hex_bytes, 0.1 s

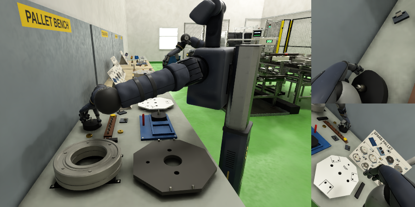R 124 182 1396, 0 100 0, -96 0 -27, 96, tips 15 -12 123, 21 106 124, 4 106 125, -13 107 122, -28 104 102. L -360 432 943, 0 100 0, 92 0 -40, 96, tips 15 13 123, 24 -106 124, 6 -106 125, -10 -40 66, -21 -39 60. Base. Camera 463, 0 32 95, 100 0 0

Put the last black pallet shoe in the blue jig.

8008008008008008000008008008008008008008008008008008008008008008008027F8806800800800000800800800800800800800800800800800800800800800800800800
